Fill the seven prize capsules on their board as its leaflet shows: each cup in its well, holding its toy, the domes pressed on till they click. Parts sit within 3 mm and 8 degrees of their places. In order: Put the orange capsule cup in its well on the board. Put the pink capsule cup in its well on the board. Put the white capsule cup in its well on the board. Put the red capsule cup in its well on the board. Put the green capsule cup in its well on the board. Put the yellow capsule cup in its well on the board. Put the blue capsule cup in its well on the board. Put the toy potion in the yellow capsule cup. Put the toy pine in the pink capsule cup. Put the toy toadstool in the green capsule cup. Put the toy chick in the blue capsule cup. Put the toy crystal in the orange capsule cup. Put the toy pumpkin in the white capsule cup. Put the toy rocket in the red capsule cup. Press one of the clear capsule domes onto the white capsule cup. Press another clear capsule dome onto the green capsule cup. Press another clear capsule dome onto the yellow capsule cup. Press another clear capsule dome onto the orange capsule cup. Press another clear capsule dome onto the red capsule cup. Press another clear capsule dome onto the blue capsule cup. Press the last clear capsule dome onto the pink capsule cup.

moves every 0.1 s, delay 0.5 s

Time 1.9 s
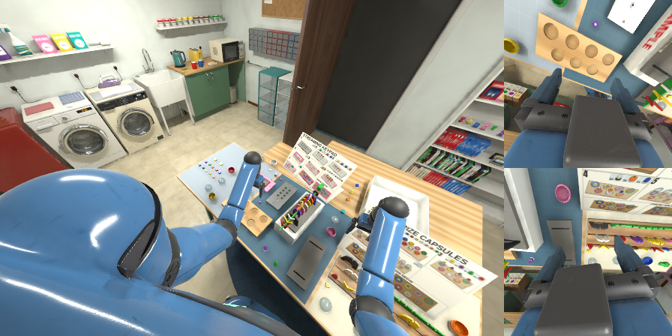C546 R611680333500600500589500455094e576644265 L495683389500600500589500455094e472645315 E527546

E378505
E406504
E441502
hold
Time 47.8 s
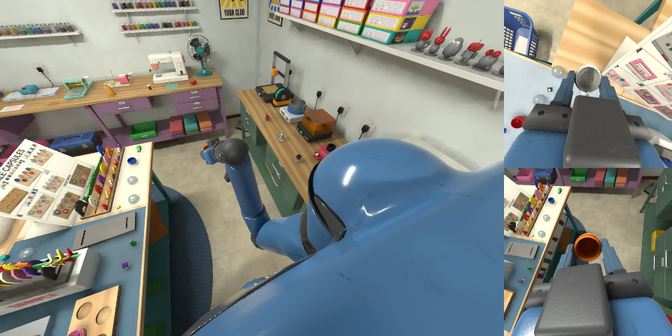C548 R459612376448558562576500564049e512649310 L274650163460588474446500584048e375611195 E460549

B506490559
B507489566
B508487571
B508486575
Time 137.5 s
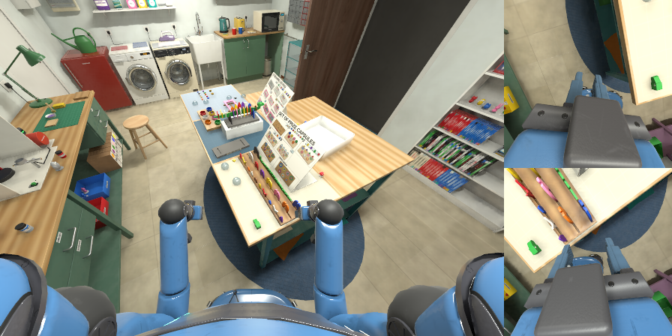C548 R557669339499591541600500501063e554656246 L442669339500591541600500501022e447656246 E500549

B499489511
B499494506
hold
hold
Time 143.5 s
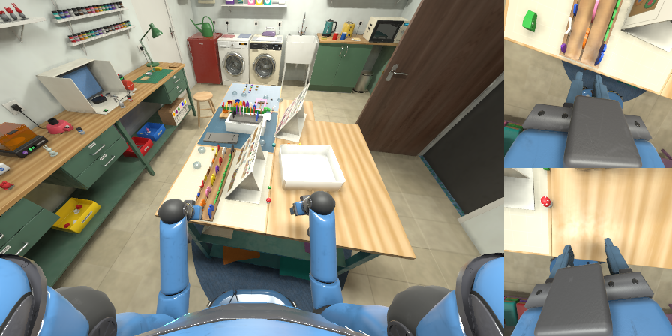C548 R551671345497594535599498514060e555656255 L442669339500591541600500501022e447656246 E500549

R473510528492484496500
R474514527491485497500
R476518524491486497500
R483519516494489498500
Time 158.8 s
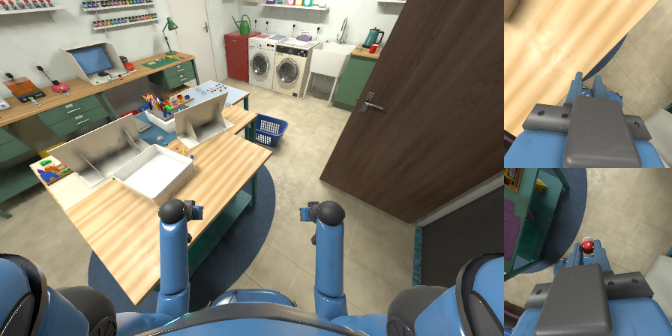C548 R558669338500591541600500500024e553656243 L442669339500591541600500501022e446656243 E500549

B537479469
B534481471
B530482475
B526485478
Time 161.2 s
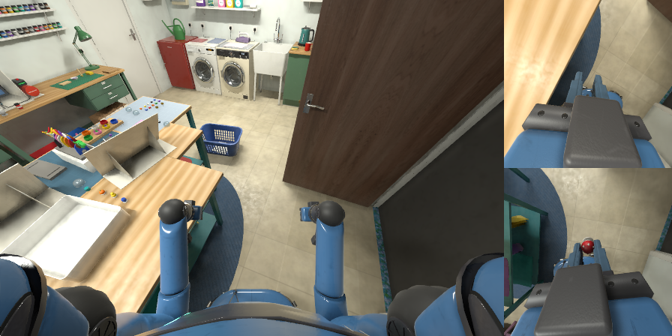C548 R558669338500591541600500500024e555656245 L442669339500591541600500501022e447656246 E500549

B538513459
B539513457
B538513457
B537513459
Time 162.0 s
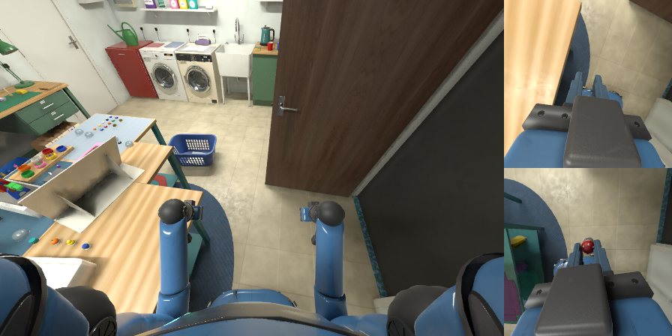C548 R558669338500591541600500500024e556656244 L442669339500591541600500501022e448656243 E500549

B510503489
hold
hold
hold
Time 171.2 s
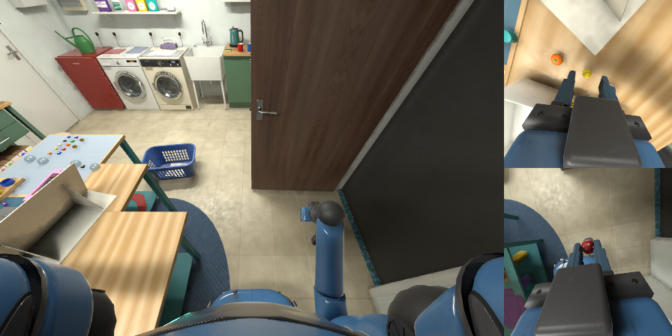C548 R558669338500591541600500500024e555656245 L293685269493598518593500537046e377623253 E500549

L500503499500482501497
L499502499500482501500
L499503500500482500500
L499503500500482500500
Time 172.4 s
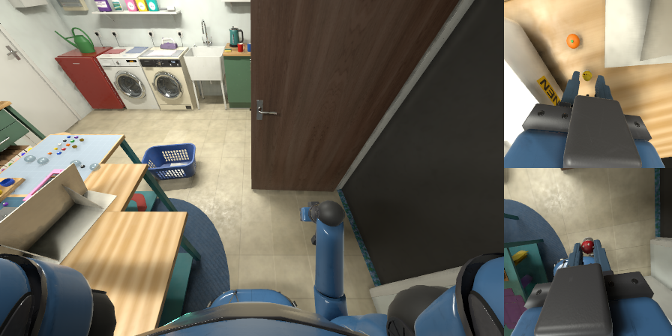C548 R558669338500591541600500500024e555656245 L292689268482598508540500592032e383629255 E500549

L500514500500498500500
L500509500
hold
hold
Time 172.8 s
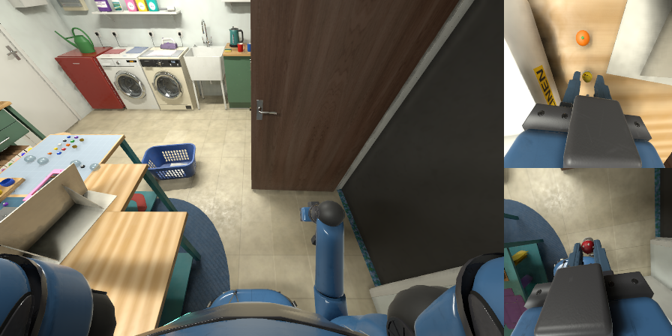C548 R558669338500591541600500500024e555656245 L292691268480598503516500599029e383629256 E500549

L501499500500500500497
L501500500500500500496
hold
hold
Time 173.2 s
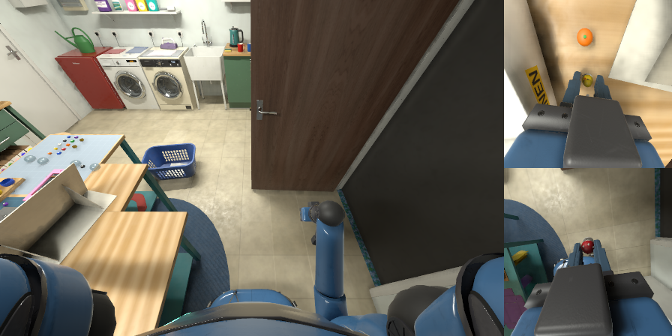C548 R558669338500591541600500500024e555656245 L292696268480598503513500599029e383629257 E500549

hold
L500499500500500500497
hold
L500499500500500500497
L500500500
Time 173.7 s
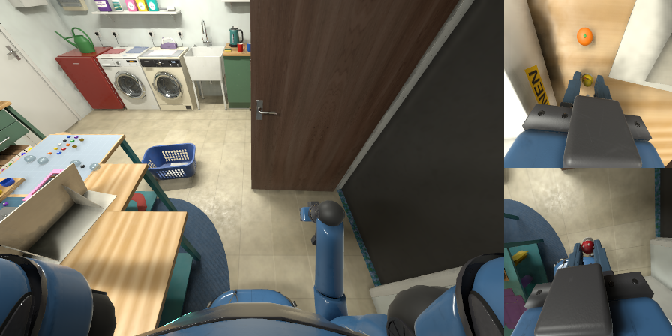C548 R558669338500591541600500500024e555656245 L292696268480598503513500599029e383629257 E500549

L500500500500500500497
hold
L500500500500500500497
hold
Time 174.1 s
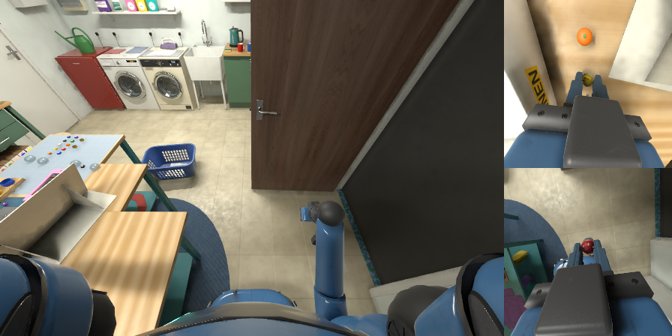C548 R558669338500591541600500500024e555656245 L292696268480598503513500599022e383629257 E500549

hold
L500498500
L500491500
L500483500
L500472500
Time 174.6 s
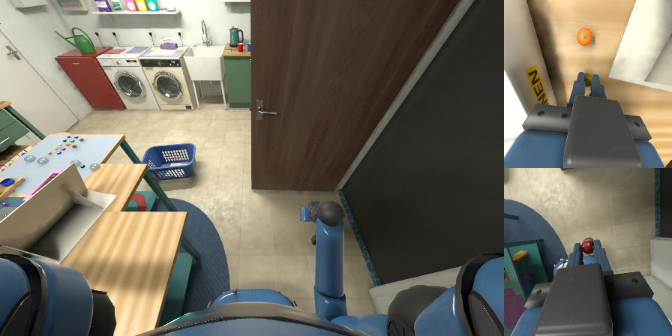C548 R558669338500591541600500500024e555656245 L292696268480598503513500599015e383629257 E500549

L501466500
L500470500
L500479500
L499489500
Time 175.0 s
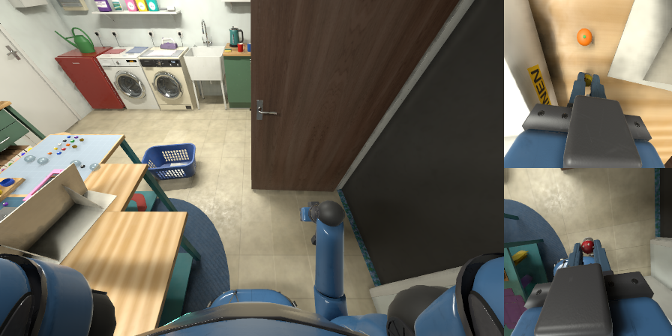C548 R558669338500591541600500500024e555656245 L292693268480598503513500599015e383629257 E500549

hold
L500500500
hold
L502499501
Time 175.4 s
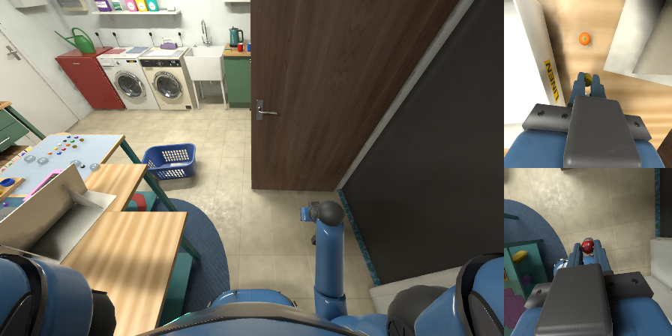C548 R558669338500591541600500500024e555656245 L292682268480598503513500599015e383630257 E500549

L508495510500502501500
L515491520500505503500
L522488530501507504500
L527486536501508505500
L529484540501508505500
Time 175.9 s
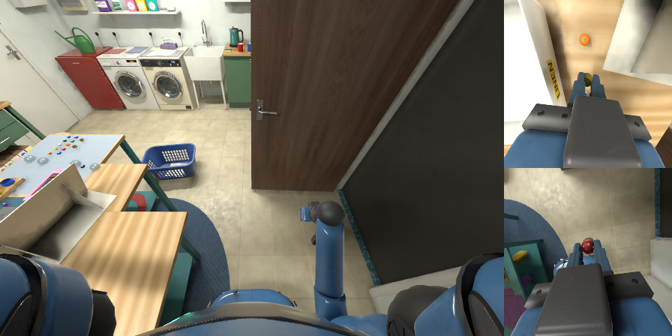C548 R558669338500591541600500500024e555656245 L292679268480598503513500599015e383629257 E500549

L530484541502509505500
L530484541502510505500
L530484542502510505500
L530484542503510505500
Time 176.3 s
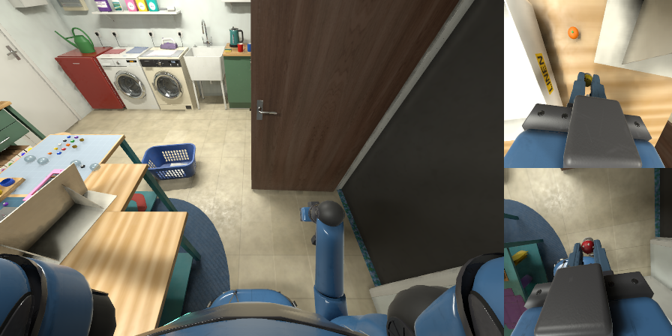C548 R558669338500591541600500500024e555656245 L298676276477597505519500598015e389635260 E500549

L531484542503511505500
L531483542503511505500
L531483542503511505500
L531484542503511505500
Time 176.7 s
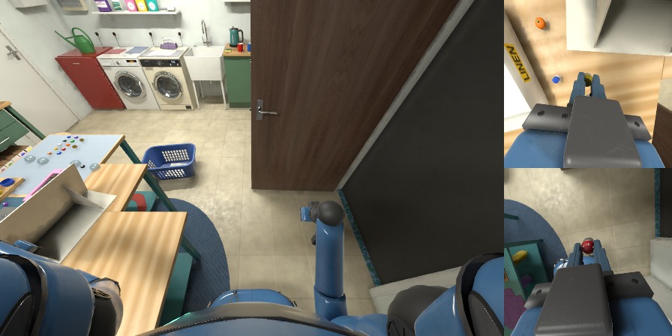C548 R558669338500591541600500500024e555656245 L311669294470595510533500595015e400642264 E500549

L531484542503511504500
L531483542504511504500
L531483542504511504500
L534483540504511504500
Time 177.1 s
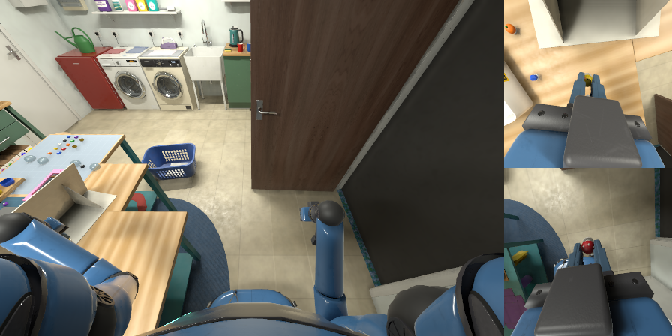C548 R558669338500591541600500500024e555656245 L325661312464591519547500588015e409645269 E500549

L537482537504511504500
L540481532505512504500
L542481528505512503500
L545481523505511503500
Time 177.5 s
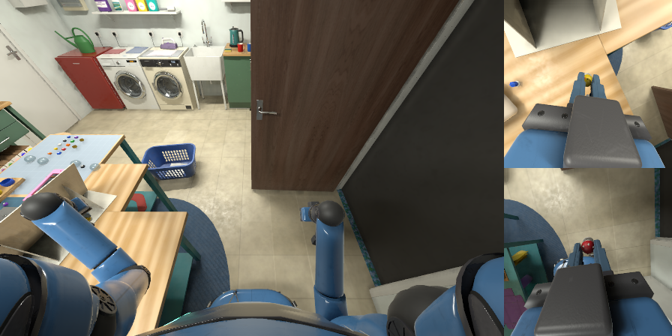C548 R558669338500591541600500500024e555656245 L337655329462588528560500580015e415647274 E500549

L547481519505511503500
L549481515505511503500
L550481512505511503500
L551480511505511503500
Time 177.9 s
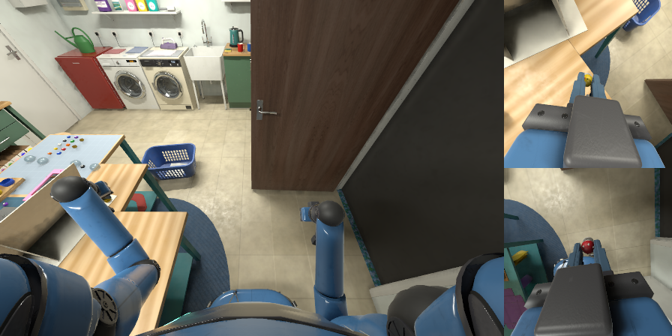C548 R558669338500591541600500500024e555656245 L355646347462583541574500567015e420647278 E500549

L551481510505512502500
L551481510505512502500
L550481510505512502500
L551481511505513501500
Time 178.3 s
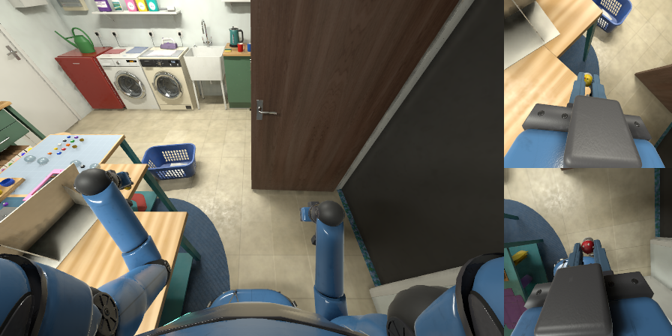C548 R558669338500591541600500500024e555656245 L375638356466578553584500554015e427649278 E500549

L552481511506513501500
L552480510506513501500
L551481509505513501500
L549481509505512501500
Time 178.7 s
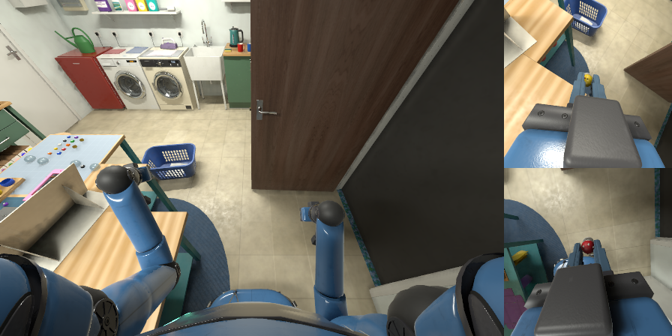C548 R558669338500591541600500500024e555656245 L398629361473572564592500539015e434650279 E500549

L546482509505512500500
L537486507505510500500
L527490505504507500500
L514494503
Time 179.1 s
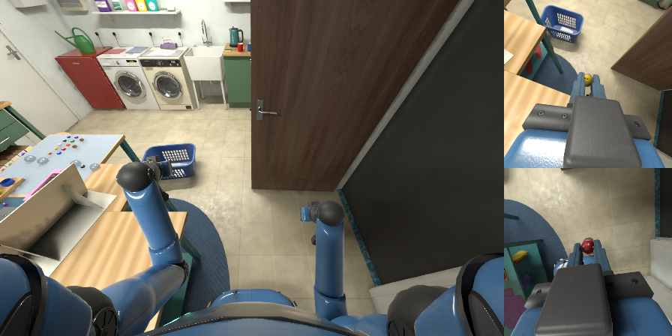C548 R558669338500591541600500500024e555656245 L421621366484565574598500520015e440650281 E500549

L504498501
L500500500500501499500
hold
hold
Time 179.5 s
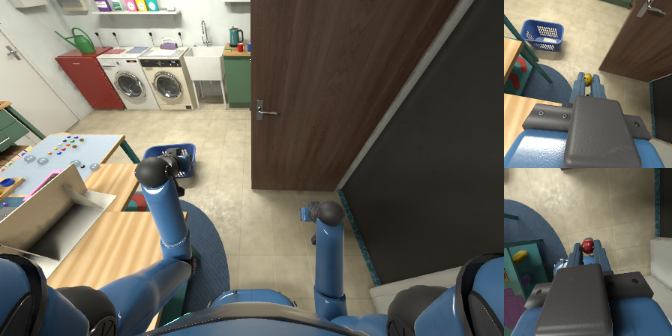C548 R558669338500591541600500500024e555656245 L440613369497559580600501504015e445649285 E500549

hold
B495498502
B485494506
B474489510
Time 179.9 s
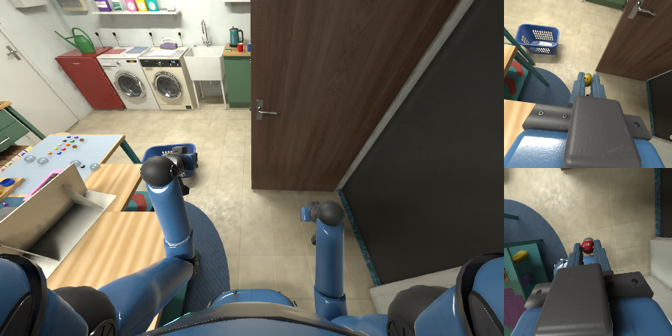C548 R558669338500591541600500500024e555656245 L444612370500558581600500500015e446649285 E500549

B464486513
B456482516
B450479518
B446477520
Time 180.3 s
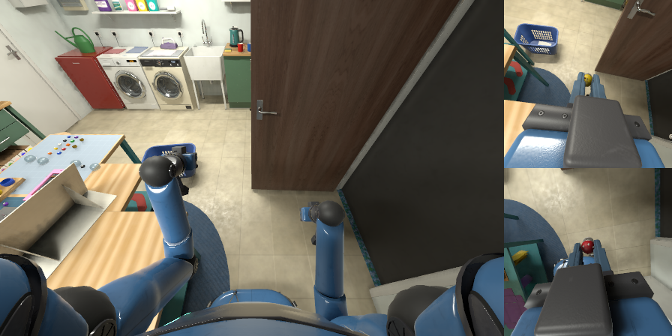C548 R558669338500591541600500500024e555656244 L444612370500558581600500500015e446649285 E500549

B443477521
B443477521
B445477521
B448478520
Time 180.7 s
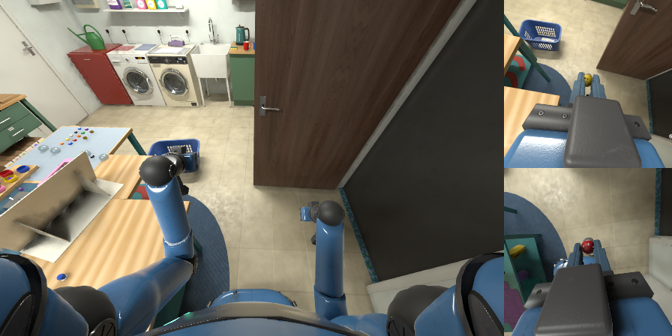C549 R558669338500591541600500500024e555656244 L444612370500558581600500500015e446649285 E500549

B454481517
B461485514
B471488511
B480492508
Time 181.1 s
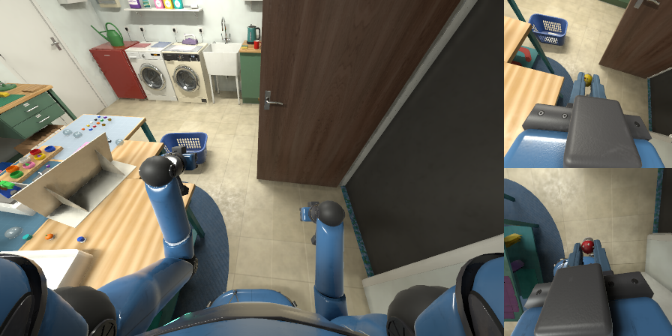C548 R558669338500591541600500500024e555656245 L444612370500558581600500500015e446649285 E500549

B491497504
B495501501
B491504502
B482508505
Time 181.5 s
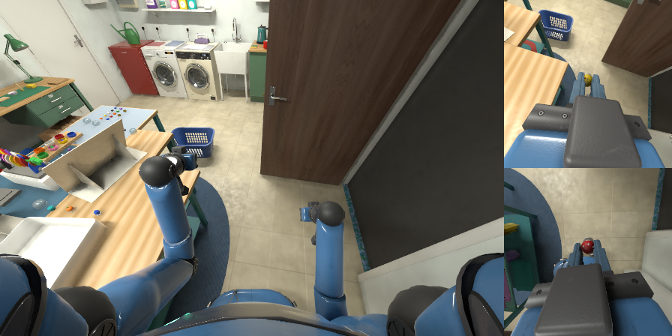C548 R558669338499591542600501500024e554656246 L444612370500558582600500500015e445649287 E500549

B473512507
B465514509
B458517511
B453519513
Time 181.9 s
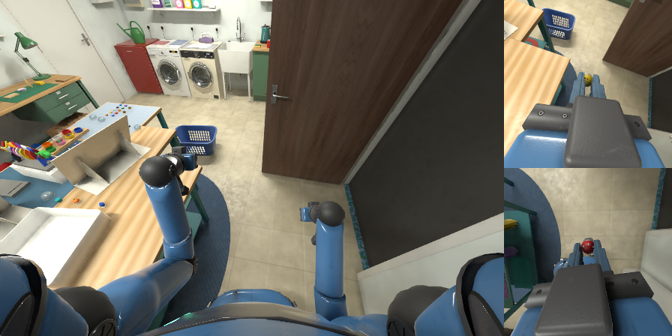C548 R558669338499591541600500500024e554656245 L444612370500558581600500500015e445649286 E500549

B448521514
B445523515
B443524516
B441524516
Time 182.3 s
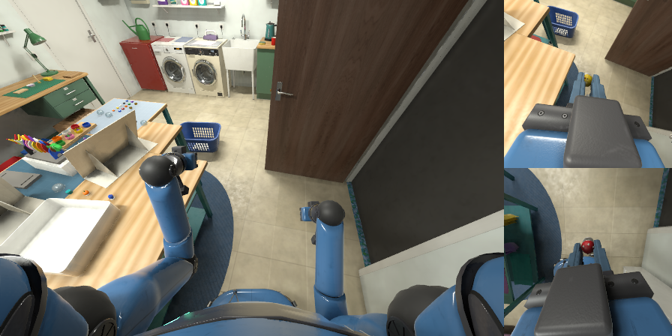C549 R558669337499591541600500500024e554656244 L444612370500558581600500500015e445649285 E500549

B441524516
B442524516
B445523515
B448521514
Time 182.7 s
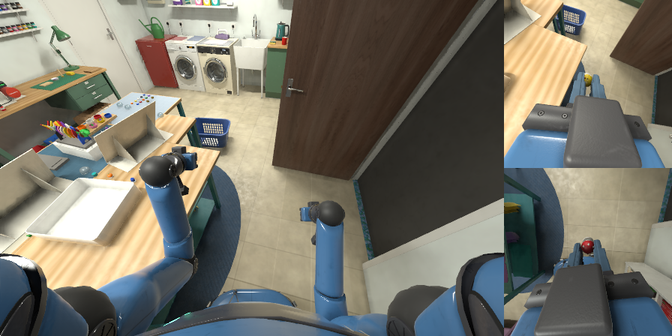C549 R558669337500591541600500500024e554656244 L444612370500558581600500500015e445649285 E500549

B453519513
B458517512
B465515510
B473512507
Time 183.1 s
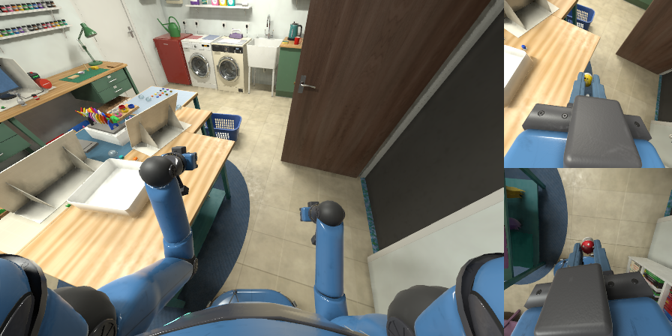C548 R558669338500591541600500500024e555656245 L444612370500558581600500500015e446649286 E500549

B481508505
B489504503
B496503501
B497506500
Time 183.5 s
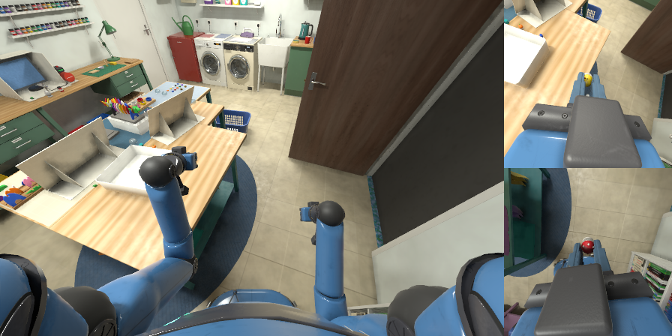C548 R558669338500591541600500500024e555656245 L444612370500558581600500500015e446649286 E500549

B493513500
B489521500
B485529500
B481535500
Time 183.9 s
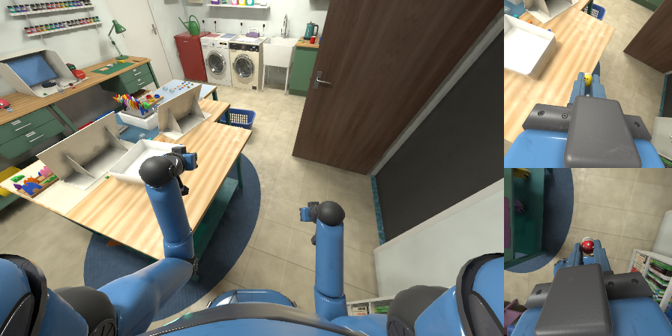C548 R558669338500591541600500500024e555656246 L444612370500558581600499500015e446649286 E500549

L497499498500500500500 B479539500
B478541500
B478542500
B478541500
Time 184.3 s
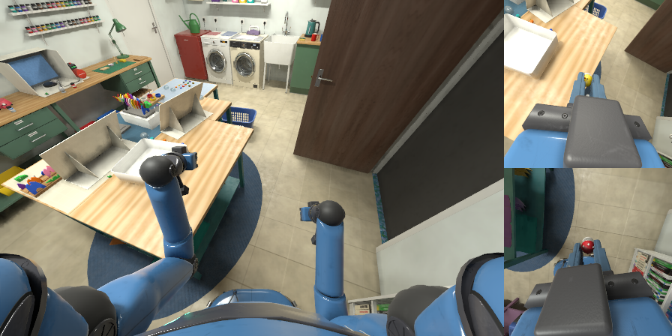C549 R557670337499591541600501500024e553656244 L444612370500559581600500500015e444649284 E500549

B479539500
B481536500
B483532500
B486526500
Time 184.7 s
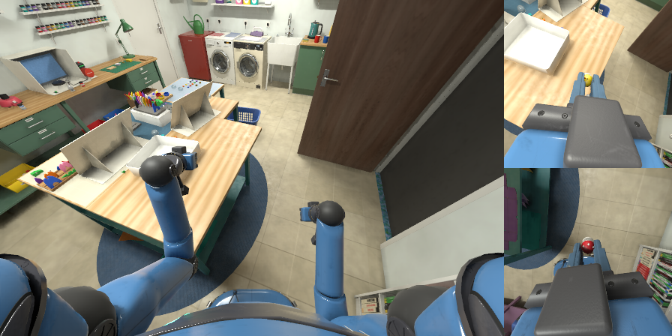C548 R558669338500591541600500500024e555656245 L444612370500558581600500500015e446649286 E500549

B490519500
B495511500
hold
hold
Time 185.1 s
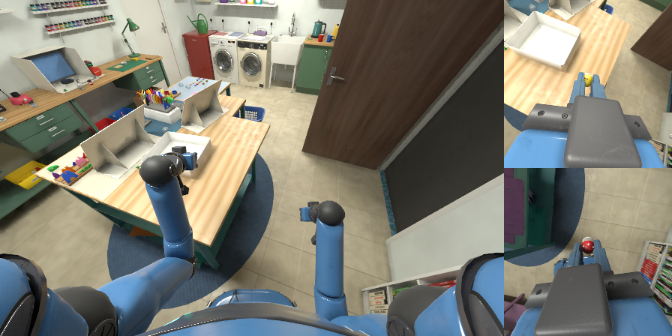C548 R558669338500591541600500500024e555656245 L444612370500558581600500500015e446649286 E500549

hold
hold
hold
hold
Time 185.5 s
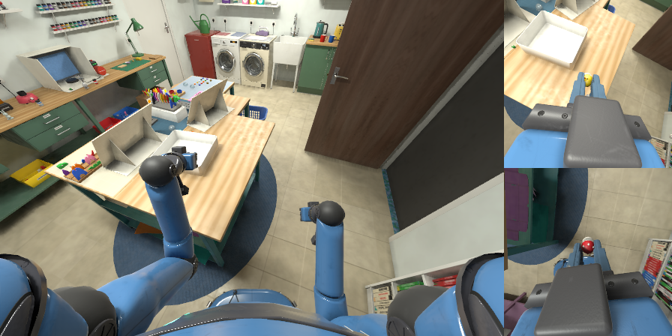C548 R559669338500591541600500500024e556656245 L445612370500558581600500500015e447649286 E500549

hold
hold
hold
hold
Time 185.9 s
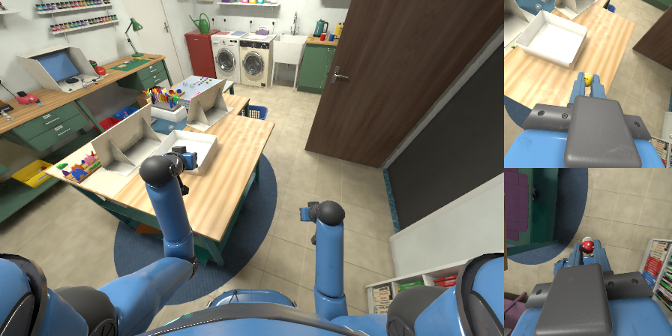C548 R558669338499591541600501500024e554656244 L444612370500558581600500500015e445649285 E500549

B500503500
B501507499
B501511498
B501515497
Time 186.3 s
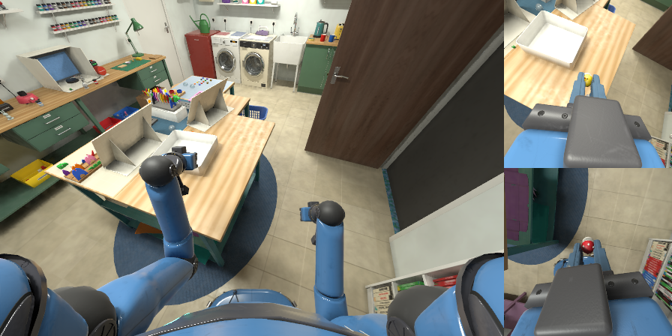C548 R558669338500591541600500500024e555656245 L444612370500558581600500500015e446649286 E500549

B502519497
B503522496
B503525495
B503529494
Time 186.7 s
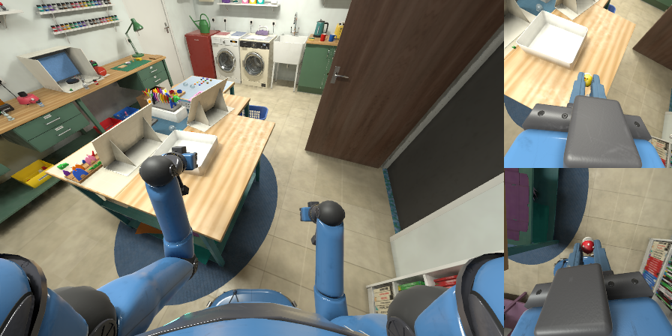C548 R558669338499591541600501500024e554656245 L444612370500558581600500500015e445649286 E500549

B503533494
B503536494
B504540493
B505543492
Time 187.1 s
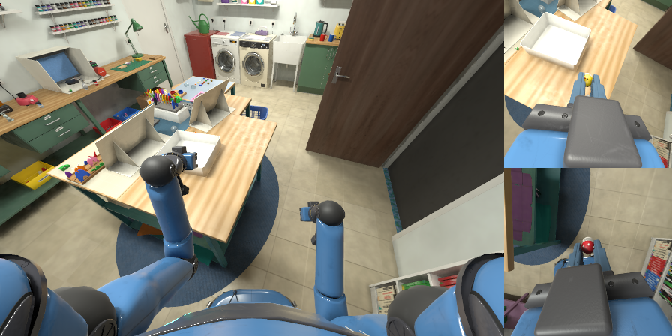C548 R558669338500591541600500500024e555656245 L444612370500558581600500500015e446649286 E500549

B505546492
B505548491
B505551490
B506554490
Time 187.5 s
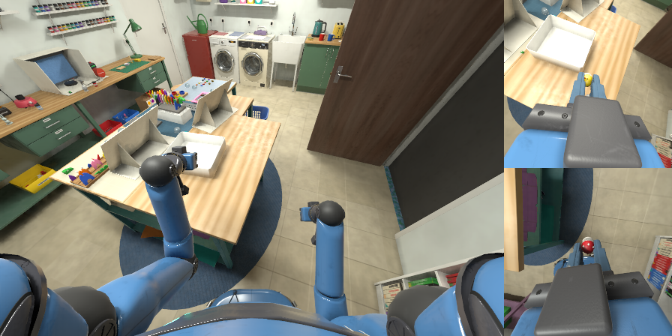C548 R558669338499591541600501500024e554656245 L444612370500558581600500500015e445649286 E500549

B506556490
B506558490
B506560489
B507562489
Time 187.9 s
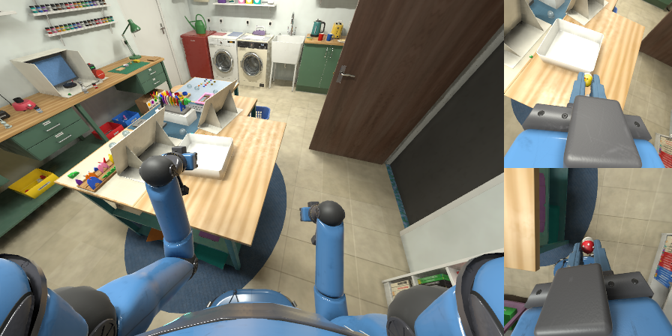C548 R558669338500591541600500500024e555656245 L444612370500558581600500500015e446649286 E500549

B507564488
B507565488
B507566488
B507567488
